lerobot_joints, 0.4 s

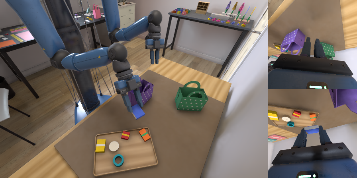R joints -20 7 107 -23 -84 33, 570 -127 138, 57 -20 -80, 30 95 -2, 42. L joints 5 -1 125 18 -107 -38, 460 186 160, 31 -27 -91, 65 76 0, 16. Torso joints 715. Base. Camera 768 -385 552, -45 56 -69, 77 64 2
{"right_j1.pos": -20.1, "right_j2.pos": 6.9, "right_j3.pos": 106.6, "right_j4.pos": -22.5, "right_j5.pos": -83.6, "right_j6.pos": 33.4, "right_grip.pos": 44, "left_j1.pos": 5.4, "left_j2.pos": -1.1, "left_j3.pos": 125.5, "left_j4.pos": 17.8, "left_j5.pos": -106.6, "left_j6.pos": -38.4, "left_grip.pos": 17, "t1.pos": 715.0, "forward.pos": 0.0, "left.pos": 0.0, "turn_left.pos": 0.0}

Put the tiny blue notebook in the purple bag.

{"right_j1.pos": -29.8, "right_j2.pos": 10.0, "right_j3.pos": 116.9, "right_j4.pos": -17.2, "right_j5.pos": -102.3, "right_j6.pos": 27.7, "right_grip.pos": 43, "left_j1.pos": 5.4, "left_j2.pos": -1.1, "left_j3.pos": 125.5, "left_j4.pos": 17.9, "left_j5.pos": -106.5, "left_j6.pos": -38.4, "left_grip.pos": 17, "t1.pos": 715.0, "forward.pos": 0.1, "left.pos": -0.1, "turn_left.pos": 0.0}
